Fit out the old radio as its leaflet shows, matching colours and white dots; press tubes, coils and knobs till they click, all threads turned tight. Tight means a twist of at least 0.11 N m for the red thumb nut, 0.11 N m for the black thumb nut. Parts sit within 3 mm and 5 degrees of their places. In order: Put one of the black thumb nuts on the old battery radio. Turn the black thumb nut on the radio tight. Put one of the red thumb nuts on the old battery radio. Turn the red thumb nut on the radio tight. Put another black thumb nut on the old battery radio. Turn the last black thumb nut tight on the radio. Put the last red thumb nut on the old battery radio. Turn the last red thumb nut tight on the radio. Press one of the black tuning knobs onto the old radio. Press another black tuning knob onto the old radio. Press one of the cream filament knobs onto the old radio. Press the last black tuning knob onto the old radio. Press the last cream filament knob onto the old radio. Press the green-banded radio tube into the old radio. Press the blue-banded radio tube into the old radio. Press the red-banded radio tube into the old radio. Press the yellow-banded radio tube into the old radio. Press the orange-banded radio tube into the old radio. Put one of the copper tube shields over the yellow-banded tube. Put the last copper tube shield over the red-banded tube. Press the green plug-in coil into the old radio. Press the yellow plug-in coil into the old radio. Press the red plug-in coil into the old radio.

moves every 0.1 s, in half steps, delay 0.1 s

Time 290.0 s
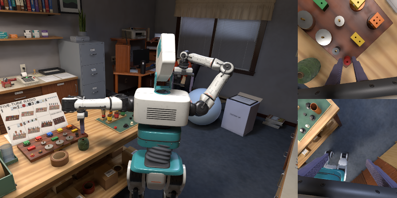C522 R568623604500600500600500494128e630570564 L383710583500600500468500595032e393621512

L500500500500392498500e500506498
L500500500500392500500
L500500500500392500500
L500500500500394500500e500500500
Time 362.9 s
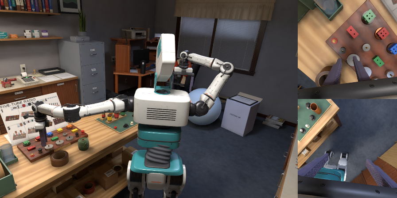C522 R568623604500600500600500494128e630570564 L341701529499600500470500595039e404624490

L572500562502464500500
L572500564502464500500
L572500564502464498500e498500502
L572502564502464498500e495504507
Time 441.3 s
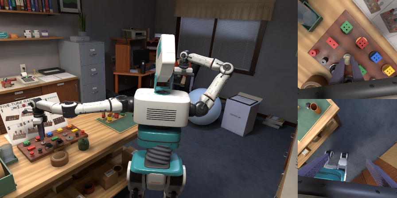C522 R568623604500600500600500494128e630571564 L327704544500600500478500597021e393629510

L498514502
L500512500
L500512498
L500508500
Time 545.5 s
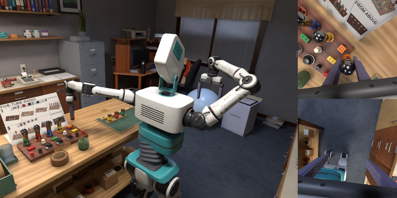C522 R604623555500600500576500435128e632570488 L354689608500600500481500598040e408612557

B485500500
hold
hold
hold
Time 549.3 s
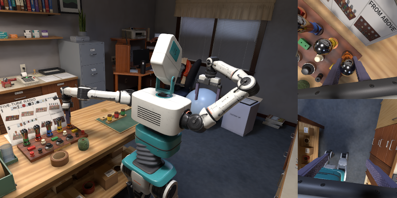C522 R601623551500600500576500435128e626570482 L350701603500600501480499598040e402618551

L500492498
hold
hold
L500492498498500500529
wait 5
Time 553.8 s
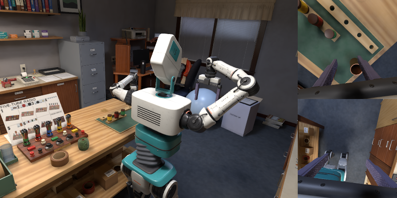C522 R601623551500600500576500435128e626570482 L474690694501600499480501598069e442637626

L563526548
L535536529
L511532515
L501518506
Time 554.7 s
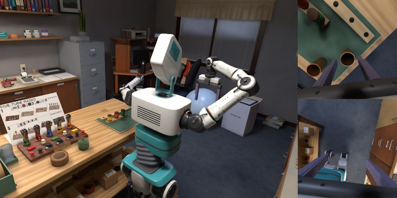C522 R601623551500600500576500435128e626570482 L486698703500600500480500598069e461639633

L500500502
hold
hold
hold
L500516500
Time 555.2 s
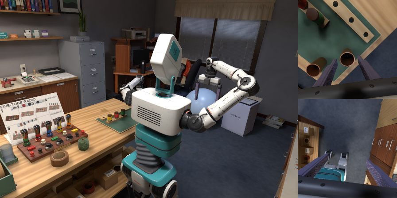C522 R601623551500600500576500435128e627570482 L486698703500600500480500598069e461639633

L500532500
L500540500
L500542500
L500536500
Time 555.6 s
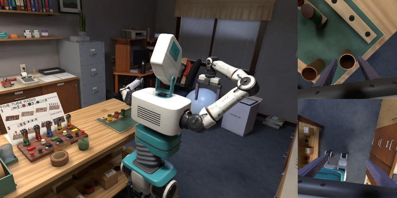C522 R601623551500600500576500435128e626570482 L486705703500600500480500598069e461641632

L500526500
L500512500
hold
hold
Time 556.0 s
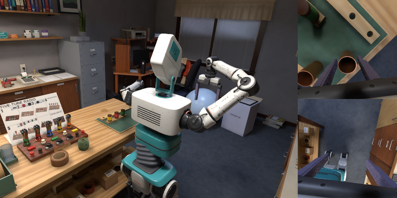C522 R601623551500600500576500435128e626570482 L486710703500600500480500598069e462643632

L500500500500500500494
hold
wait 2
L502500500500500500494
hold
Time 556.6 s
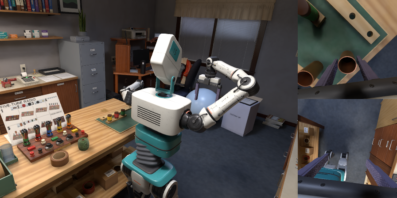C522 R601623551500600500576500435128e626570482 L486710703500600500480500598057e462643632

L500500500500500500494
hold
L500500500500500500494
L500500500
L500486500
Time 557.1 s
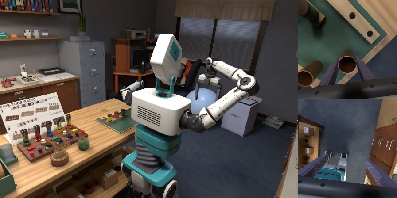C522 R601623551500600500576500435128e626570482 L486710703500600500480500598053e462643632

L500458500
L498432500
L496418496
L487414489
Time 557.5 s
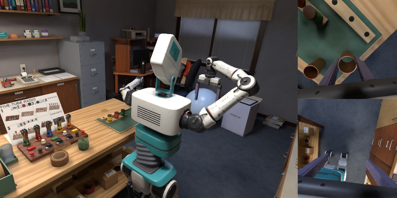C522 R601623551500600500576500435128e626570482 L486699703500600500480500598053e461640632

L472416480
L453430464
L433452450
L420472441
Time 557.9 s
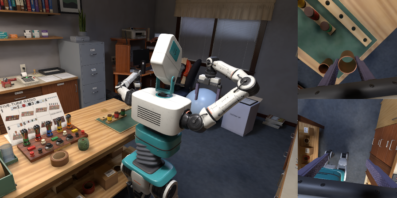C522 R601623551500600500576500435128e626570482 L478682697500600501480499598053e452635631

L414484436
L412490434
L412492434
L414492434
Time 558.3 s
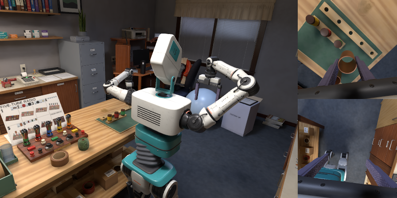C522 R601623551500600500576500435128e626570482 L459679683500600501480499598053e430629619

L414492434498498498500
L412490434
L412490436
L412492436e467452421
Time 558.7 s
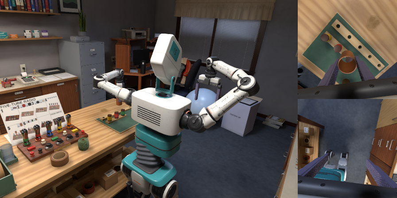C522 R601623551500600500576500435128e627570482 L440677669500600501479499598053e415613600

L412492436e473464422
L412492434e479468424
L412490434e483476427
L414490436e486484431
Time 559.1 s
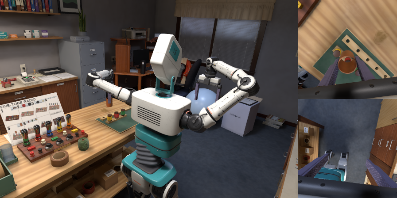C522 R601623551500600500576500435128e627570482 L420675655501600501479500598053e408603582

L412492436498498502500e490488435
L412492436
L412490436
L414490436
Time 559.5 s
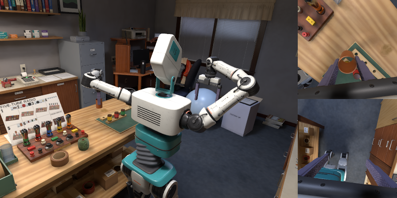C522 R601623551500600500576500435128e627570482 L401673640500600500479500598053e406601567

L412492434
L412492436
L414490436e499510462
L414490436
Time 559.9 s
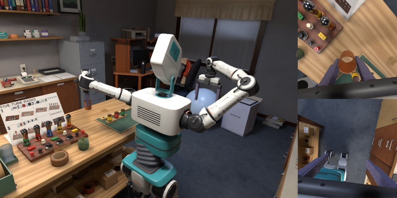C522 R601623551500600500576500435128e627570482 L381672626500600500479500598053e406600556

L412492436
L414492436
L416490437
L427492446
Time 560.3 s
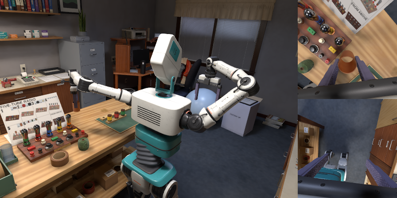C522 R601623551500600500576500435128e626570482 L362670612500600500479500598053e405603551

L444494461
L466498475
hold
L498498498500498500500
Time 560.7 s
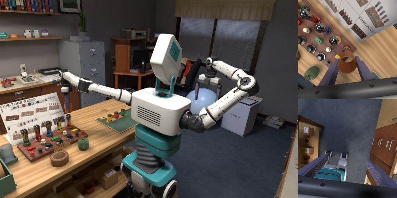C522 R601623551500600500576500435128e626570482 L351669604500600500479500598053e405604551

L500498500500498500500
hold
B496500500
B484500499
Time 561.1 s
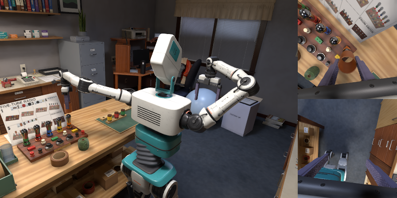C522 R601623551500600500576500435128e626570482 L351669604500600500478500598053e405604551

B468500498
B457500498
B454500498
B461500498
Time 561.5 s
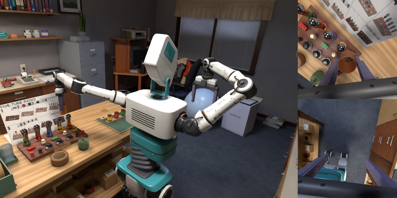C522 R592623539500600500576500435128e619570472 L342669593500600500478500598053e397604542

B476500498
hold
hold
hold
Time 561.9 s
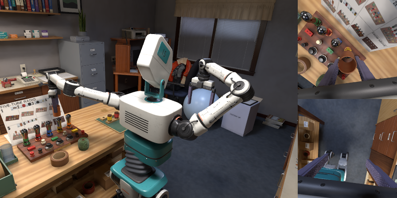C522 R586623532500600500576500435128e611570463 L337669587500600500479500598053e390604534

hold
hold
hold
hold
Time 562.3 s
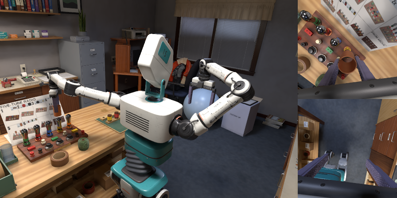C522 R586623533500600500576500435128e611570463 L337669588500600500479500598053e390604535

hold
hold
L500510500
L500522500
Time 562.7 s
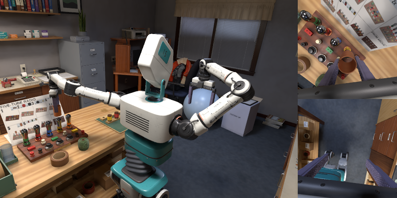C522 R586623533500600500576500435128e611570463 L337669588500600500479500598053e390604534

L500532500
L502538500
L500546500
L500554498
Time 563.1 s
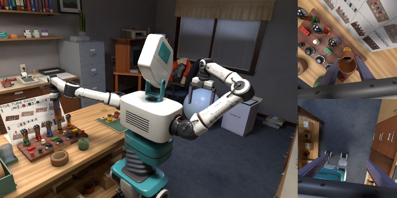C522 R586623533500600500576500435128e611570463 L337677588500600500479500598053e390607534

L500556500
L500556500
L500558500
L500556500
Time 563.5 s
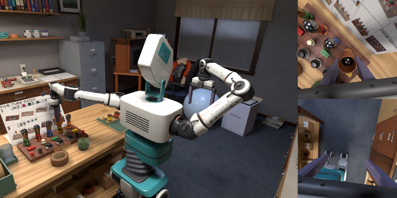C522 R586623533500600500576500435128e611570463 L337689588500600500479500598053e388612533

L500546502
L500536502
L500526500
L500522498
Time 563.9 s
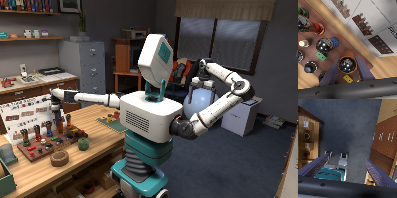C522 R586623533500600500576500435128e611570463 L337699588500600500479500598053e388617534

L500520500
L500520500
L500520500
L500518500
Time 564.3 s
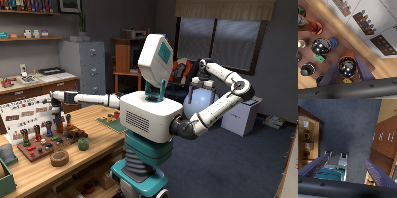C522 R586623533500600500576500435128e611570463 L337704588500600500479500598053e388619534

L500510500
hold
L500502500
hold
L500502500500500500516
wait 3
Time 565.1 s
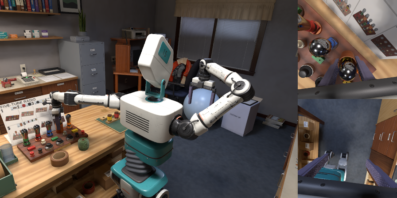C522 R586623533500600500576500435128e611570463 L337706588500600500479500598053e387621534

hold
hold
L500494500
L500472500e501492494
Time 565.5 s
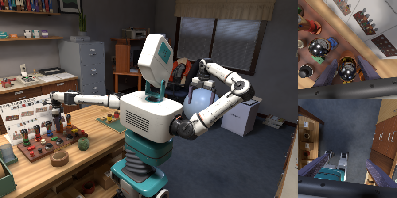C522 R586623533500600500576500435128e611570463 L337706588500600500479500598069e387621534

L500446500e501480494
L500426500
L502414500
L506410501
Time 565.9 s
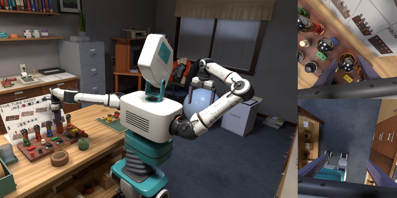C522 R586623533500600500576500435128e611570463 L337695588500600500479500598069e388616533

L515412509
L536426521
L561444533
L582470543e507478491
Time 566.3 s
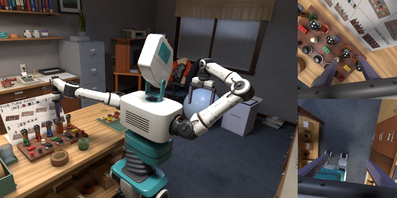C522 R586623533500600500576500435128e611570463 L341676590500600500479500598069e390606532

L593494548
L595508552
L597514551
L597516551
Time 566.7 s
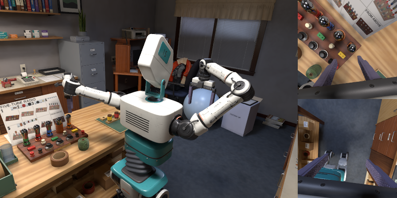C522 R586623533500600500576500435128e611570463 L361673600499600500479500598069e391601531

L597514551500502498500
L597514551e497500534
L597514551
L597514551
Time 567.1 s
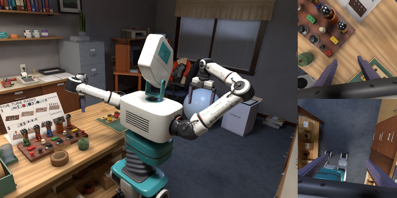C522 R586623533500600500576500435128e611570463 L383676611499600499480500598069e391600538

L597514551
L597514551
L597514551e504512564
L597514551e506520570
